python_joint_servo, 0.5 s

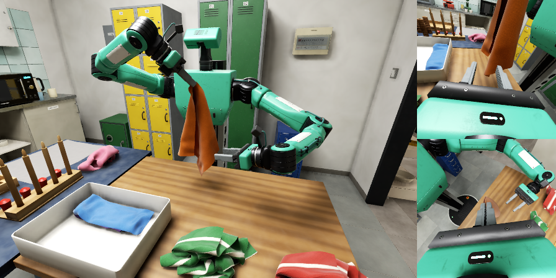R joints 109 16 -84 77 -33 84 -65, 518 87 438, -46 54 -70, 74 67 4, 2. L joints 59 53 -60 86 150 -81 -86, 574 214 203, -29 -94 -19, -95 30 -1, 46. Torso joints 594. Base. Camera 1189 341 516, -89 -26 -38, -28 96 0
right.servo_j([1.909, 0.278, -1.461, 1.348, -0.581, 1.468, -1.142])
right.gripper.move(0.002)
left.servo_j([1.035, 0.930, -1.047, 1.499, 2.616, -1.409, -1.495])
left.gripper.move(0.046)
torso.move(0.594)
base.move(0.000, 0.000, 0.000)

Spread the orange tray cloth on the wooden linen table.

right.servo_j([1.895, 0.248, -1.450, 1.309, -0.572, 1.533, -1.202])
right.gripper.move(0.005)
left.servo_j([1.014, 0.868, -0.991, 1.456, 2.584, -1.466, -1.478])
torso.move(0.593)
